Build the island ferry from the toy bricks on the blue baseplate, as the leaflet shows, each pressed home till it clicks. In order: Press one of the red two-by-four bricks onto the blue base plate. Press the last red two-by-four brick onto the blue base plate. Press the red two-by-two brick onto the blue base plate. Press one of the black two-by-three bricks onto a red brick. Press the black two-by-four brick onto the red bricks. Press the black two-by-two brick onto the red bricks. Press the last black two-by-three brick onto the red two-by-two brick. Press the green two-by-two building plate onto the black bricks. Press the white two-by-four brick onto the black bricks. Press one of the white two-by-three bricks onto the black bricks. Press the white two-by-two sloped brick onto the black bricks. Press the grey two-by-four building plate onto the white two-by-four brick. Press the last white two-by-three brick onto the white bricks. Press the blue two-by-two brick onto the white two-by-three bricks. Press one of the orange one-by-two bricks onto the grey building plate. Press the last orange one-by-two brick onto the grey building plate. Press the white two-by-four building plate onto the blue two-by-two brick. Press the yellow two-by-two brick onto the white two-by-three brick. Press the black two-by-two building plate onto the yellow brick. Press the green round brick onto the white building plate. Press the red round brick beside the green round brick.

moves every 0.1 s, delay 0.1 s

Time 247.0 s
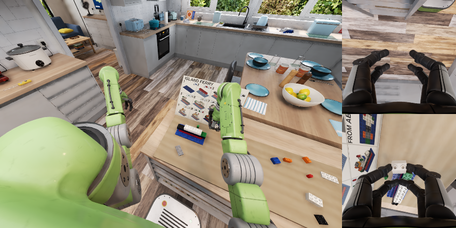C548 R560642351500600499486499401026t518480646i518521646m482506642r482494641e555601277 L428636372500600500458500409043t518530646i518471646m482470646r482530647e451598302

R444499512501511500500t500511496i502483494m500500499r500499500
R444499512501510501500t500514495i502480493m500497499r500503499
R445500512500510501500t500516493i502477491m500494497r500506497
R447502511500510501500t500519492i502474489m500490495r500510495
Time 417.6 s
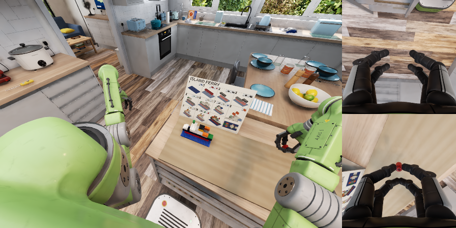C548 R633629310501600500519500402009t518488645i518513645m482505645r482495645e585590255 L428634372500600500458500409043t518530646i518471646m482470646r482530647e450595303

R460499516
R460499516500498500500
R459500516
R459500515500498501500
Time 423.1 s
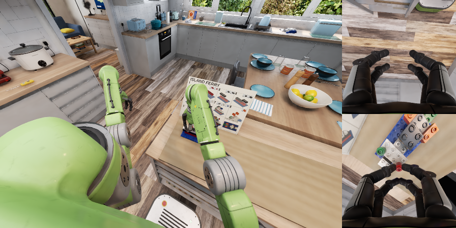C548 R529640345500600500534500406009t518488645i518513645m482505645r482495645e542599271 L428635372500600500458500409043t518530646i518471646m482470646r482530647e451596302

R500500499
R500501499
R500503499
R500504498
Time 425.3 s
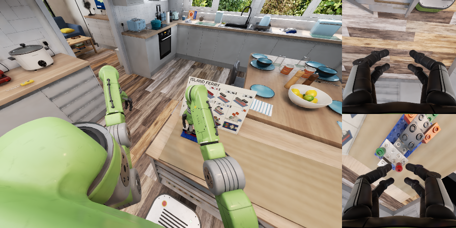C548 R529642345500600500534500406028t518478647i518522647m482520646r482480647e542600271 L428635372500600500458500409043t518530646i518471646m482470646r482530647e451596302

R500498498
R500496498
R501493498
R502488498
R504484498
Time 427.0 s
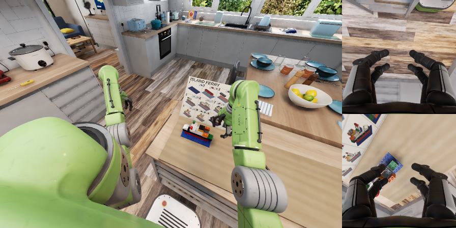C548 R572629334499600501534501406058t518463647i518536647m482536646r482464647e560592261 L428635372500600500458500409043t518530646i518471646m482470646r482530647e451596302

R556499484e522498497
R553499485e521496497
R546500486e519497499
R539500489e516499501
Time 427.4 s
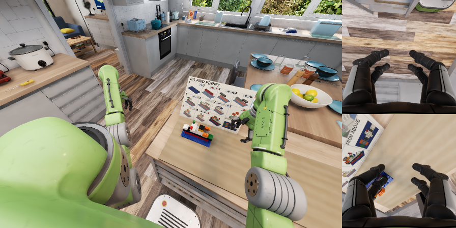C548 R595630328499600500534500406060t518462647i518538647m482537646r482462647e568591259 L428635372500600500458500409043t518530646i518471646m482470646r482530647e450596302

R529499491
R521499493
R512499496
R506500497
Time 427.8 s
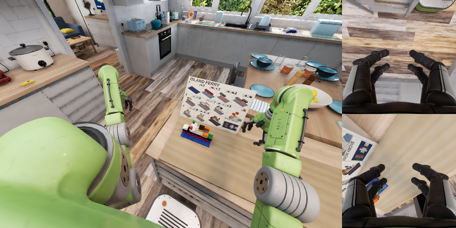C548 R608630324499600500534500406060t518462647i518538647m482537646r482462647e574590259 L428635372500600500458500409043t518530646i518471646m482470646r482530647e450596302

hold
hold
hold
hold
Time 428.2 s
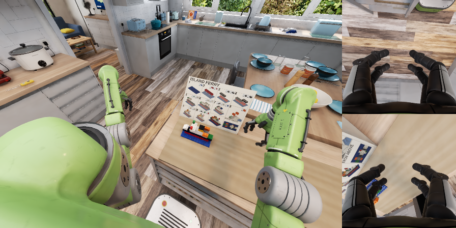C548 R609630324500600500534500406060t518462647i518538647m482537646r482462647e575590259 L428635372500600500458500409043t518530646i518471646m482470646r482530647e450596302

hold
hold
hold
hold
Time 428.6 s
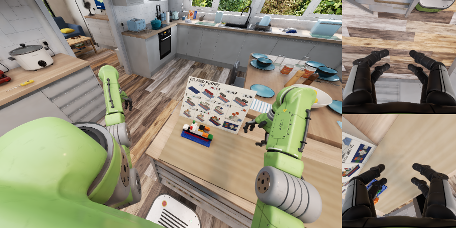C548 R609630324500600500534500406060t518462647i518538647m482537646r482462647e574590259 L428635372500600500458500409043t518530646i518471646m482470646r482530647e450596302

hold
hold
hold
hold
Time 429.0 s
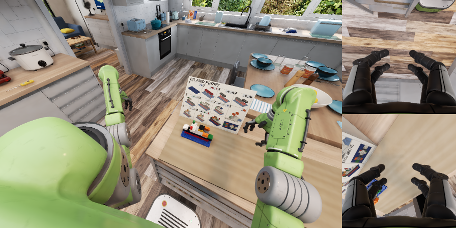C548 R609630324500600500534500406060t518462647i518538647m482537646r482462647e574590259 L428635372500600500458500409043t518530646i518471646m482470646r482530647e450596302

done
